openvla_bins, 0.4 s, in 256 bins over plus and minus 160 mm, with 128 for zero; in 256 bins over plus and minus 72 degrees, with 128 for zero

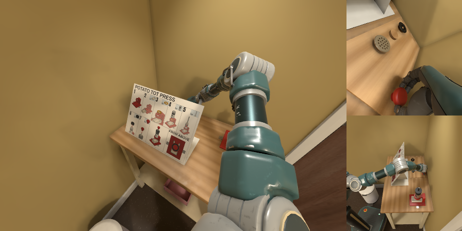R 131 -35 863, 18 56 81, -85 -32 41, 31, tips 15 21 124, 24 69 125, 6 65 125, -10 41 58, -21 40 53. Base. Camera 563, 0 -77 -64

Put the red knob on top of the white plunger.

145 111 84 135 128 133 45 128 129 128 128 128 128 128 128 128 127 129 127 128 129 127 128 128 128
